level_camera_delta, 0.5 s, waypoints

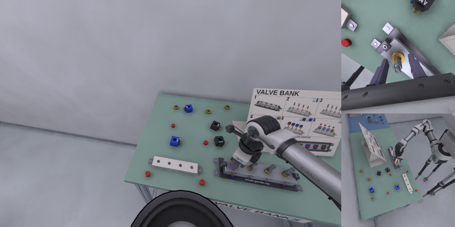R 267 541 244, 1 100 0, 70 0 72, 46. Base. Camera 613, 0 72 69, 100 0 0

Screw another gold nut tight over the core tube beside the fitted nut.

R472439544500481501508 B500500500
